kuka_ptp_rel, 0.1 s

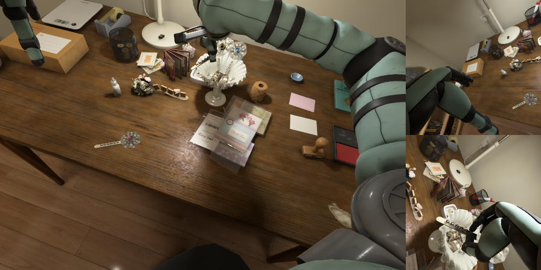R joints 70 67 -47 107 88 -119 106, 568 -305 199, -7 -18 -98, 93 -36 0, 1, tips 15 28 90, 16 46 92, 5 37 56. L joints 125 50 -73 108 120 -111 122, 475 23 381, 0 0 -100, -100 0 0, 81, tips 13 10 103, 18 -89 104, 3 -90 105. Torso joints 193. Camera 161 -38 550, 46 -32 -83, -45 -89 9

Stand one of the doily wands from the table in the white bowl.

R: PTP_REL {A1 -0.31, A2 1.49, A3 -0.40, A4 -0.92, A5 -0.53, A6 -0.77, A7 -2.18}
R: GRIP(0.3)
